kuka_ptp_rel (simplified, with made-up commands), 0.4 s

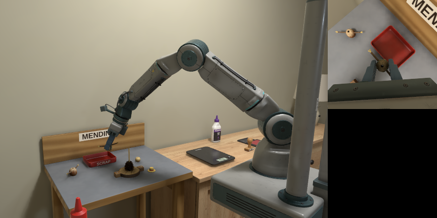R joints -41 46 -20 86 -137 -31 -51, 648 335 94, 31 29 -91, 72 -69 2, 29. Torso joints 540. Base. Camera -327 861 462, 74 -65 -18, -66 -76 1

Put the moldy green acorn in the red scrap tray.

PTP_REL {A1 2.63, A2 9.81, A3 -0.82, A4 -13.95, A5 0.13, A6 -4.30, A7 2.29}
GRIP(23.5)
